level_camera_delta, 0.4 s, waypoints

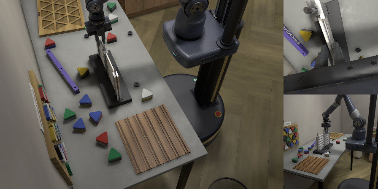R -202 964 984, 0 100 0, 93 0 37, 16. Base. Camera 1167, -1 82 57, 100 1 0

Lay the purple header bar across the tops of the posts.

R488469496 B500500500
